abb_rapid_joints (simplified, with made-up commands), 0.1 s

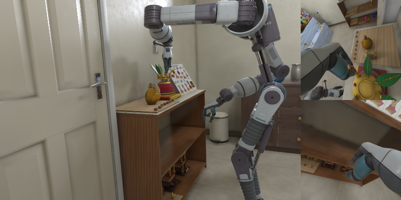R joints -17 37 -18 115 -11 -36 62, 358 -262 621, 11 16 -98, 98 -15 8, 15, tips 21 33 153, 23 82 155, 9 54 93. L joints 109 18 -101 98 101 -101 -154, 601 -34 1057, 16 -19 -97, 56 -79 25, 3, tips 22 -40 153, 24 -73 155, 9 -56 79. Torso joints 533. Base. Camera -133 1552 1119, 48 -86 -16, -87 -48 -6
T_ROB_R: MoveAbsJ [-17.0,37.5,-18.0,114.6,-11.3,-36.2,62.0], v10, fine, tool0;
T_ROB_R: g_MoveTo 14.9;
T_ROB_R: Set_thumb [21.3,33.2,153.4];
T_ROB_R: Set_index [22.8,82.4,154.9];
T_ROB_R: Set_middle [8.9,54.5,92.5];
T_ROB_L: MoveAbsJ [109.2,17.9,-100.9,98.0,101.4,-101.1,-154.3], v10, fine, tool0;
T_ROB_L: g_MoveTo 3.4;
T_ROB_L: Set_thumb [21.9,-40.4,152.8];
T_ROB_L: Set_index [24.3,-72.8,154.9];
T_ROB_L: Set_middle [9.0,-55.5,78.7];
Set_torso [533.2];
Set_base [0.0,0.0,0.0];

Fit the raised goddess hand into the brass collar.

T_ROB_R: g_MoveTo 15.1;
T_ROB_R: Set_thumb [21.7,33.7,152.6];
T_ROB_R: Set_index [22.6,82.4,154.2];
T_ROB_R: Set_middle [8.9,54.4,92.5];
T_ROB_L: g_MoveTo 5.9;
T_ROB_L: Set_thumb [21.9,-37.4,152.8];
T_ROB_L: Set_index [23.8,-75.7,154.9];
T_ROB_L: Set_middle [9.0,-54.7,79.2];
Set_base [-0.1,0.0,0.0];
